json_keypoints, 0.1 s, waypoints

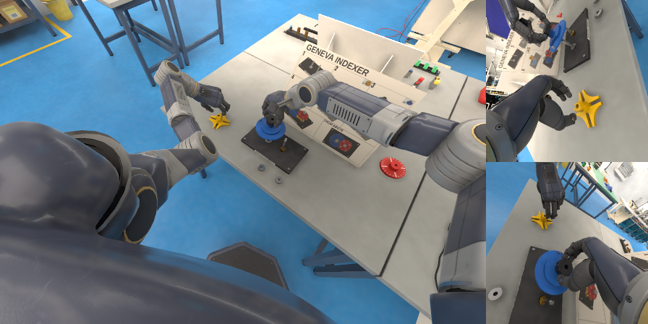R 570 140 138, 0 0 -100, 57 82 0, 34, tips 15 23 124, 24 71 125, 6 72 125, -10 43 56, -22 42 51. L 581 378 68, 36 3 -93, -25 97 -6, 36, tips 14 -21 124, 24 -72 125, 6 -72 125, -10 -40 66, -22 -39 59. Camera 95 30 661, 45 21 -87, 43 -90 0
{"right": {"points": [570.3, 139.8, 258.3, 554.3, 118.0, 138.3, 585.2, 162.1, 138.3], "thumb": [15.3, 22.6, 124.3], "index": [24.3, 71.3, 125.2], "middle": [6.4, 71.6, 125.0], "ring": [-10.5, 43.1, 55.8], "little": [-22.0, 41.6, 51.0]}, "left": {"points": [537.3, 374.8, 179.6, 573.7, 405.3, 65.9, 587.5, 351.5, 69.5], "thumb": [14.4, -21.4, 123.9], "index": [24.1, -71.6, 125.3], "middle": [5.8, -72.4, 125.1], "ring": [-10.3, -40.2, 65.9], "little": [-21.6, -38.6, 59.5]}}

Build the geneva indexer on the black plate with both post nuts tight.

{"right": {"points": [569.5, 139.6, 258.3, 558.6, 124.4, 138.2, 580.9, 155.9, 138.4], "thumb": [17.2, 45.6, 118.2], "index": [22.5, 59.5, 122.2], "middle": [5.5, 62.5, 121.9], "ring": [-10.7, 43.5, 55.5], "little": [-21.3, 40.8, 51.4]}, "left": {"points": [537.1, 374.6, 177.5, 573.6, 405.4, 63.9, 587.4, 351.7, 67.4], "thumb": [14.6, -21.7, 124.0], "index": [24.0, -71.6, 125.3], "middle": [5.7, -71.9, 125.1], "ring": [-10.4, -40.3, 65.1], "little": [-21.3, -38.6, 59.6]}}
